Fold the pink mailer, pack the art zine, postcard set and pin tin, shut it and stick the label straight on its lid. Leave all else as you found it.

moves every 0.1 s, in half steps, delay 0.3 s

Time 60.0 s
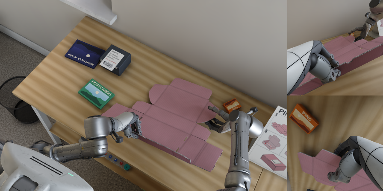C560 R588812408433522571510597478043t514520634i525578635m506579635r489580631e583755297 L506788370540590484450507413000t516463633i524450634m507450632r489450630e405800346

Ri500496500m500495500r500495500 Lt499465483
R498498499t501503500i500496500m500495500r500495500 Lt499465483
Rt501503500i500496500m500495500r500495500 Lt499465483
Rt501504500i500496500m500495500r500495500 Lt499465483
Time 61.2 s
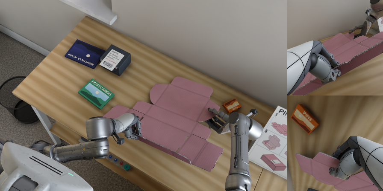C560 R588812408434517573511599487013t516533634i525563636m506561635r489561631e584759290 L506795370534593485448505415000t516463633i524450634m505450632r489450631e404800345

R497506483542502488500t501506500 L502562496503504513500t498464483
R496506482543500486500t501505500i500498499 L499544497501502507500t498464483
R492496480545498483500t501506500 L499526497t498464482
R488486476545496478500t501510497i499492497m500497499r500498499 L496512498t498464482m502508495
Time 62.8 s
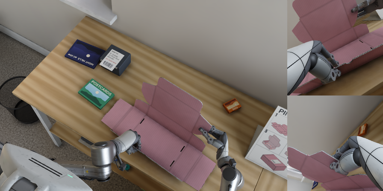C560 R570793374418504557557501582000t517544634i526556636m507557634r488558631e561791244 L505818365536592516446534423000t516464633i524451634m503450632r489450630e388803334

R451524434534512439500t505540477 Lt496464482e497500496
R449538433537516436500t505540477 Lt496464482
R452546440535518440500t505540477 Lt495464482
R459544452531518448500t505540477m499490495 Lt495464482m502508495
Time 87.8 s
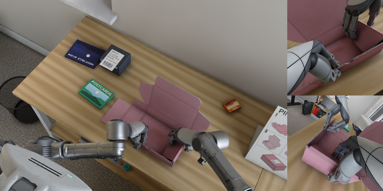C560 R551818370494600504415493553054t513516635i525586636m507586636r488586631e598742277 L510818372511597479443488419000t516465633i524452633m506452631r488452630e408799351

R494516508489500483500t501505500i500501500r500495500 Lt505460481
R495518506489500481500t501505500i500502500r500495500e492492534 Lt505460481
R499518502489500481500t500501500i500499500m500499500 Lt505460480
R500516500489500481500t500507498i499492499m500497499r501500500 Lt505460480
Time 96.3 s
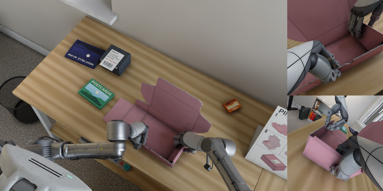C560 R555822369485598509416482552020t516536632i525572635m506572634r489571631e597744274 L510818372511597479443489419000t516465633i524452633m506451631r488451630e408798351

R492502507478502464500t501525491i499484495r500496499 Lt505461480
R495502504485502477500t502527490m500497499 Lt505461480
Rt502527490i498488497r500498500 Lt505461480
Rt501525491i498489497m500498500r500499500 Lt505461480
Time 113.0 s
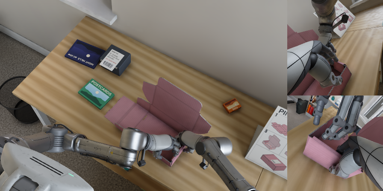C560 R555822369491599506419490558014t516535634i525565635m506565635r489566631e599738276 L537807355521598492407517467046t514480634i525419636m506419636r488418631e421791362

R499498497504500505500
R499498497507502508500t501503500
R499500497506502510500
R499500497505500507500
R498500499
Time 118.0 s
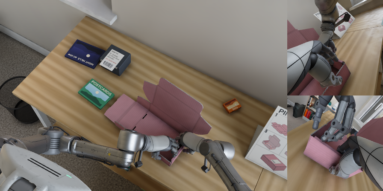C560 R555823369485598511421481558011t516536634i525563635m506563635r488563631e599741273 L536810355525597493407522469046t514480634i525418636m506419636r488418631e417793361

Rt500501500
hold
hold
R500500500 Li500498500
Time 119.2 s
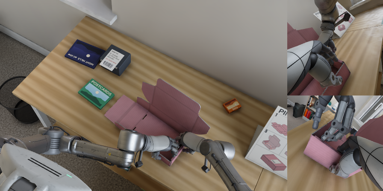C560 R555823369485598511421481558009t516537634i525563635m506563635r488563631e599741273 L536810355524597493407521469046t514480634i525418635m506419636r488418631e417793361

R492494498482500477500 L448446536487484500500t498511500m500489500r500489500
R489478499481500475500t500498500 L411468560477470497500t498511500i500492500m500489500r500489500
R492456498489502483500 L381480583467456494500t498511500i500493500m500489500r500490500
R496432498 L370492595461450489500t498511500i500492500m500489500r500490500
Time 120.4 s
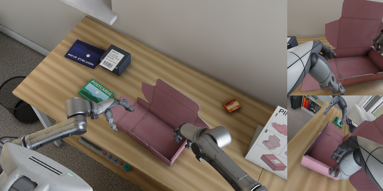C560 R551805368498600499432499573026t515530634i525572635m506572635r489572631e603727274 L483805398566570472458504409095t510505634i525394635m506393635r488393631e367795338

R421502496500596513500
R419502497500598513500 L497502501
R421500496501590512500
R429500498500576509500
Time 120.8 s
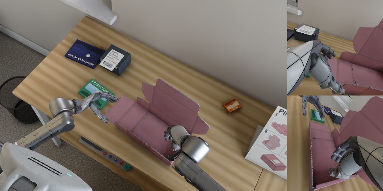C560 R537805367489599501485497599026t515530634i525572635m506572635r489572631e593755268 L473810407579557479475500403095t510505634i525394635m506393635r488393631e364795331

R442502499497554505500e417572547
R454510501498534504500e440544539
R471526503499516502500
R482544504
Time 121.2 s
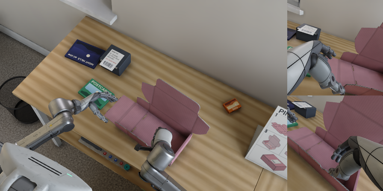C560 R521805367482598511546499589026t515530634i525572635m506572635r489572631e573779275 L473810408579558479475500403095t510505634i525394635m506393635r488393631e365795331

R489554503
R494552504
R497530501500500500500
hold
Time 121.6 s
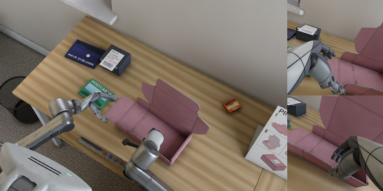C560 R515811369482598512555500583026t515530634i525572635m506572635r489572631e566784276 L473810408579558479475500403095t510505634i525394635m506393635r488393631e365796331

R499500497
hold
hold
hold
R502498496 L501498498
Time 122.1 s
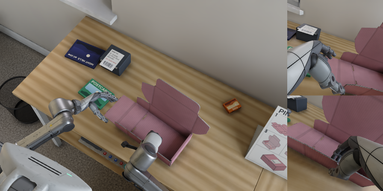C560 R515817369483598512555500583026t515530634i525572635m506572635r489572631e565786275 L473810408579557479475500403095t510505634i525394635m506393635r488393631e365796331

L502498496
L502498496
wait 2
R500502500t500503500i500498500m500497500r500498500
R499504502t501505500i500495500m500495500r500495500
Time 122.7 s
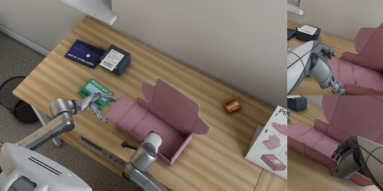C560 R515817369483598512555500583026t515530634i525572635m506572635r489572631e565786275 L473810407579557479475500403095t510505634i525394635m506393635r488393631e365796331

R498504499m500495500e504496505
Rt501504500i500495500m500495500r500495500e504494505
Rt501504500i500495500m500495500r500495500
Ri500495500m500495500r499495500
Rt501504500i500495500m500495500r499495500
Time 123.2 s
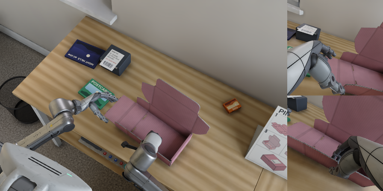C560 R515818369483598512555500583016t516535634i525566635m506566635r489567631e566785275 L473810408579557479475500403095t510505634i525394635m506393635r488393631e365796331

Rt501504500i500495500m500495500r500495500
Ri500495500m500495500r500495500
Rt501504501i500494500m500495500r500495500
Rt501504500i500499499
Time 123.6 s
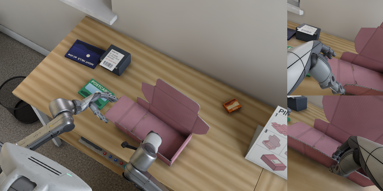C560 R515818369483598511555500583006t517539634i525561636m506561636r488561631e566785275 L473810407579557479475500403095t510505634i525394635m506393635r488393631e365796331

Rt501515494i498491496m500496497r500495500
R501500498t504530485i496483492m500492495 L502502496
R502506501496500503500t506541475i495476487m499488492r501493497 L507526486500492500500
R504510502490500506500t505540477i496477488r501491496 L513548475500486500500
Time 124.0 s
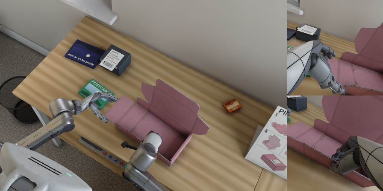C560 R515818369483598512555500583000t517541635i525558636m506557636r488556632e566785275 L473810407579557479475500403095t510505634i525394635m506393635r488393631e365796331

R504516502487500507500t505540477i497477488m500488494 L514538478500488500500
R502520501489500508500t505540477r500493496 L517514489500494500500
R500520500493500505500t506540477i495477488r500493497 L528504494500494500500
R500520500t506541477 L542500497500492500500
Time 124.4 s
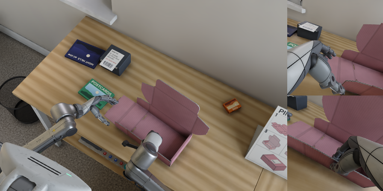C560 R515818370480598508555505583000t517543634i524555635m505555634r489554632e566784277 L475817404580557484481500402095t510505634i525394635m506393635r488393631e371800322

Rt506541476r500494497 L548498511500490500500
Rt506541476 L548498529500490500500e568516508
Rt506541476 L550500534500490500500e553508525
Rt506541476 L554500526502490501500e539504533
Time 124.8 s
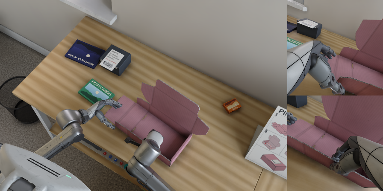C560 R515819370477597504554509583000t517542634i524555635m509555634r489554631e566784277 L483818404581557489487500401095t510505634i525394635m506393635r488393631e383804318

Rt506541476 L560498506e534502531
Rt506541477r500495498 L565498488e530502524
Rt506541477 L564498472500508500500e523500521
Rt506541477 L556498466500514500500t500498500e514498521
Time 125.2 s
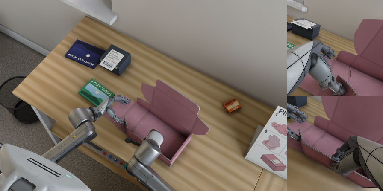C560 R515819370477597504554509583000t517542634i524554635m509555634r489554631e566784278 L493818410582557494493500400096t509506634i525394635m506393635r488393631e392805325

Rt506541477 L517500489e497496514
Rt506541477 L476500521500498500500e486496511
Rt506541477 L450500549e475494519
Rt506541477 L445498564499500502500t500502500e460484547
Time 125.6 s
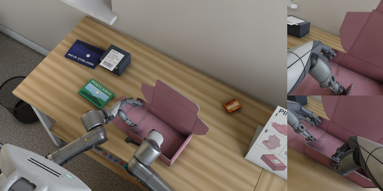C560 R515819370477597504554509583000t517542634i524554635m509555634r489554631e566784278 L505818405581558489487500401093t510503634i525394635m506393635r488393631e395804329

Rt506541477 L464496567498518504500
Rt506541477 L490496558500538504500
Rt506541477 L513496536499550502500
Rt506541477 L525498513496552498500
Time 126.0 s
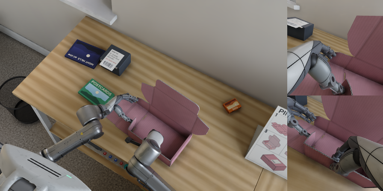C560 R515819370477597504554509583000t517542634i524555635m509555634r489554631e566784278 L496818417580558486483500401095t510504634i525394635m506393635r488393631e386800341

Rt506541477 L521498499497548496500
Rt506541477 L509498491499542497500
Rt506541477 L491498473499532497500
Rt506541477 L477498452500526500500
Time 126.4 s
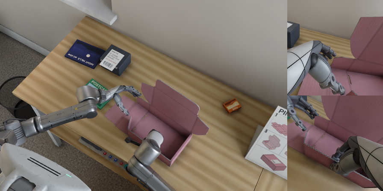C560 R515819370477597504555509583000t517542634i524554635m509554634r489554631e566784277 L500818420571558460452499412095t510505634i525394635m506393635r488393631e376778374

Rt506541477 L474498442499522502500
Rt506541477 L478500446499518502500
Rt506541477 L489500465
Rt506541477 Li500503501
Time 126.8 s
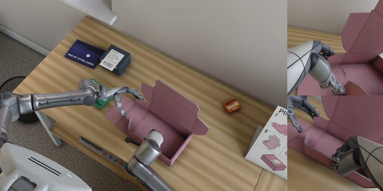C560 R515819370477597504554509583000t517542634i524554635m509554634r489554631e566784277 L497817413562557446434500425096t510504634i525392635m506393635r488393631e372766383

Rt506541477 L501498498500502500500
Rt506541477 L501500498i500504501
Rt506541477 L501500498500502500500
Rt506541477
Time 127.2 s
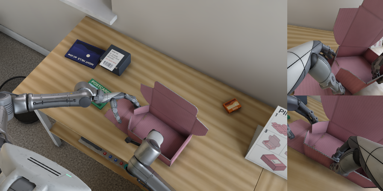C560 R515819370477597504554509583000t517542634i524554635m509554634r489554631e566784277 L494817407558557442430500429096t510505634i525391635m506393635r488393631e370766383

Rt506541477
Rt506541477 L504500497500498500500i501503500
Rt506541477 L517502489500486500500
Rt506541477 L534500477500476500500
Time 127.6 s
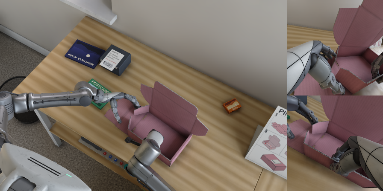C560 R515819370477597504554509583000t517542634i524554635m509554634r489554631e566784277 L494817407558557441429500430096t510505634i525393635m506393635r488393631e370766383

Rt506541477 L547496470501474498500
Rt506541477 L550496472501478498500
Rt506541477 L549498471501486498500i501499500
Rt506541477 L546500467i501498500
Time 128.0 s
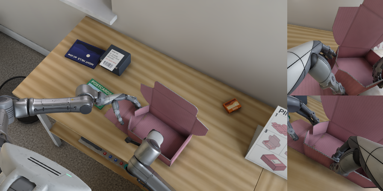C560 R515819370477597504555509583000t517542634i524554635m509554634r489554631e567784277 L500817404565557450439500420094t510505634i525396635m506393635r488393631e372777373

Rt506541477 L545500460i501498500
Rt506541477 L540500457i500498500
Rt506541477 L533500461500500500500i500498500
Rt506541477 L524500467i500498500
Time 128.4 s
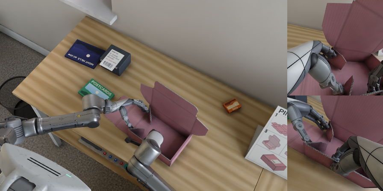C560 R515819370477597504554509583000t517542634i524554635m509554634r489554631e566784277 L509817399568557454444500417094t510504634i525395636m506393635r488393631e381788363

Rt506541477 L515500480
Rt506541477 L510500494t499504499
Rt506541476 L513500509
Rt506541477 L518500518t499505499
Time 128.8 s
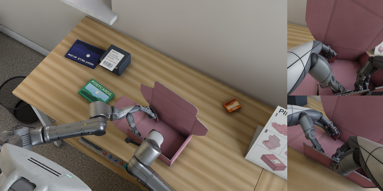C560 R515819370477597504554509583000t517542634i524554635m509554634r489554631e566784278 L515817391568557454444500417091t510500635i525393636m506393635r488393631e386793358

Rt506541477 L513500518t500504499m501500500
Rt506541477 L497498514i500501500e497488519
Rt506541477 L460500529m501496500
Rt506541477 L422500552m500495500
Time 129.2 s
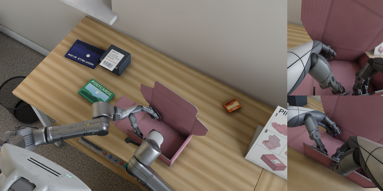C560 R515819370477597504554509583000t517542634i524554635m509554634r489554631e566784278 L518817394568557454444500417095t510505634i525393636m506396636r488393631e389792360

Rt506541477 L391498563t500500499m500496500
Rt506541477 L376492567502496496500t500499500
Rt506541477 L363478569505488491500t500498501m500500499
Rt506541477 L356466566507480486500m500501500
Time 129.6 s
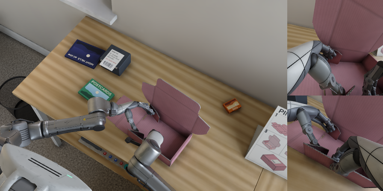C560 R515819370477597504554509583000t517542634i524554635m509554634r489554631e566784277 L507817401568557454444500417097t509507633i525394636m507393636r488393631e375783367

Rt506541477 L367462558511476483500
Rt506541477 L391466545511478483500
Rt506541477 L440480525505488489500
Rt506541477 L482492509
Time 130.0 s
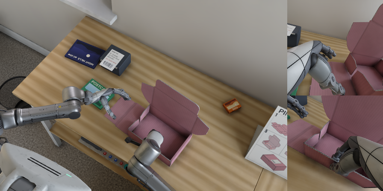C560 R515819370477597504554509583000t517542634i524554635m509554634r489554631e567784277 L477812416577553465454508411096t509505634i525394636m507393635r488393631e352771364

Rt506541477
Rt506541477
Rt506541476
Rt506541477
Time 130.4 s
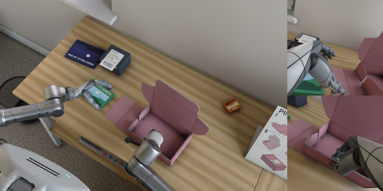C560 R515819370477597504554509583000t517542634i524554635m509554634r489554631e567784277 L466808422583549473462514409095t510505634i525394636m507393636r488393631e346767362

Rt506541477 L503500499
Rt506541477 L503502499
Rt506541477
Rt506541477
Rt506541477
Rt506541477
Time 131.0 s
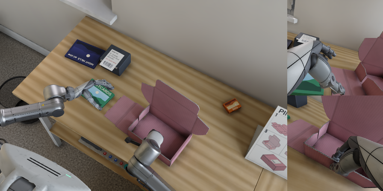C560 R515819370477597504554509583000t517542634i524554635m509554634r489554631e566784277 L467808422583549473462514409095t510505634i525394636m507393636r488393631e346768362

R502508501495500502500t506541477 L496506495502494496500t499504500i500495500m500496500r500495500
R507488508490500506500t506541477 L488518489506486492500t499505499i500494499m500494499r500494500
R512464515486502511500t506541476r500494497 L481530484508480488500
R517440520485500512500t506541477 L478536482510478485500m499498500
R516440517486500511500t506541477 L485536486509482487500t500501500i500496499
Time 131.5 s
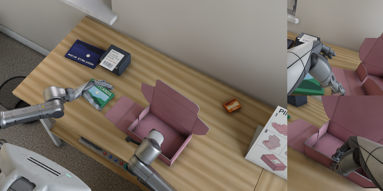C560 R516818371475597501554514583000t517542634i524555635m509555634r489554631e567783279 L465810421585548478466517407103t509508634i525389635m507389635r488389631e347773355

R513454514489500508500t506541477e516470535 L501530494504488493500
R507472508t505540477 L529526510502494496500
R504488505497500501500t505540477i495476487 L559522526
Rt505540477 L567514527
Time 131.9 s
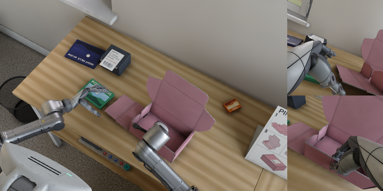C560 R518807375467594491553526581000t517543633i525555635m509555635r488554631e570777287 L463817420591541491480524405104t509510633i525389635m506387635r488387631e351785340

Rt505540478 L553506518498500504500
R496508491504500497500t505540478m496488493 L535494507490498506500
R489524481511500492500t505540478 L518482500482494509500
R484538474518500487500t505540478 L511474497477496511500
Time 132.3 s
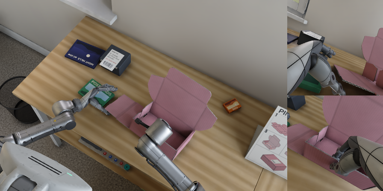C560 R519806376467594490553528580000t517543633i524556635m509555635r488554631e571776289 L475821425591541491480523405104t509510633i525388635m506387635r488387631e363791344

R482546473520500483500t505540478 L512474495475500514500
R484544478519500485500t505540478m503488493 L524476488478504513500
R487540482515500488500t505540478 L537480476480510512500
R492534489t504540477r501495498 L539486473486510511500
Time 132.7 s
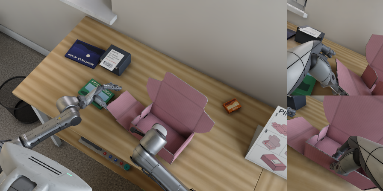C560 R517813372475597500555514583000t517543633i524556635m502554634r488553631e568781281 L478817425588546486481506402104t509510633i525388635m506387635r488387631e370795342

R499528497496500503500t504540477i495475486m503488492r501496498 L523492481492506507500
R502520501490500506500t504541477m503489493r501497499e504494509 L510496489
R501520503t506541477i495477488m501490495r500496498
Rt506542477m497490495
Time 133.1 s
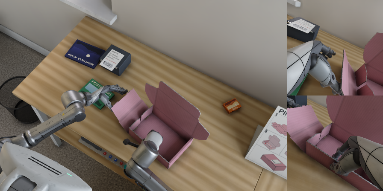C560 R515819370479598506555506583000t517542634i524555635m504553634r489552630e566784277 L484814420583550476476494403104t509510633i525388635m506387635r488387631e373794345

R501520498497500501500t506542476i495478488 L502500501t500501500
Rt506542477 Lt500502500
Rt506542477
Rt506542477 Le507506495
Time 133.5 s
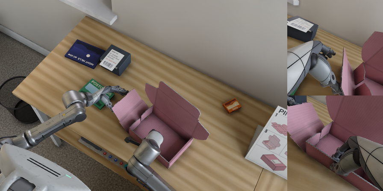C560 R515819370477597504555509583000t517541634i525555635m508553634r488551630e567783278 L485814420583550475475493403104t509510633i525388635m506387635r488387631e374795346

Rt506542476 Le527518478
Rt506542476 Le546528463
Rt506542476 Le555530458
Rt506542476 L503498499500500500500e559528460
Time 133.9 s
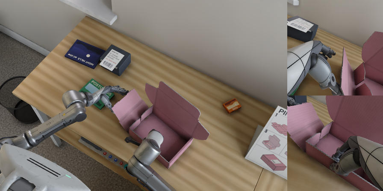C560 R515819370477597504555509583000t517541634i524554635m508553634r488551630e567783278 L485815420583550475475493403104t509510633i525388635m506387635r488387631e376796344

Rt506542476 Le542518474
Rt506542476
Rt506542476
Rt506542476 Lt500500499
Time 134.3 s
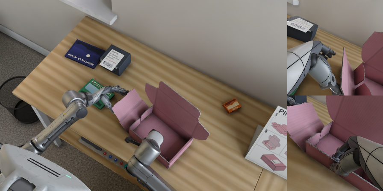C560 R515819370477597504555509583000t517541634i524554635m508553634r488551630e567783278 L485814420583550475475493403104t509510633i525388635m506387635r488387631e386801336

Rt506542476 Lt500499500
Rt506542476 L503500499t501495502i500501500m500501500r500501500
R498520499t506542476 L516500490501506503500t501492502i500505501m500505500r500505500
R498522499t506542476 L535500480502514505500t502489501i500507500m500508500r500508500
